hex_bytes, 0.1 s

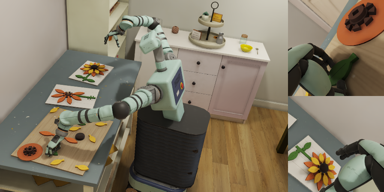R -133 874 1898, 0 100 0, -94 0 34, 81, tips 13 -10 103, 18 89 104, 3 90 105. L -358 1167 1127, -1 100 -1, 51 1 86, 17, tips 14 -19 90, 14 -59 91, 5 -37 57. Base. Camera 1173, 6 56 83, 100 -10 0

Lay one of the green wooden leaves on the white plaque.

8008008008008008000008008008008008008008008008008017FE7A8800800800F93800800800800800800800800800800800800
